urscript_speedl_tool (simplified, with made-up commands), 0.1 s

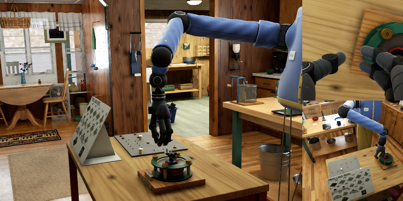R 26 413 1416, 0 100 -1, 49 -1 -87, 25, tips 0 -24 176, 15 23 178, -15 23 178. Base. Camera 1396, 0 17 99, 100 3 0

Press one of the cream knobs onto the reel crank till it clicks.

speedl(in_tool([0.040, -0.277, 0.068, 0.00, 0.00, 0.00]), a=5)
rq_move(213)
set_thumb([0.000, 0.000, 0.000])
set_index([0.000, 0.000, 0.000])
set_middle([0.000, 0.000, 0.000])
set_base([0.000, 0.000, 0.00])
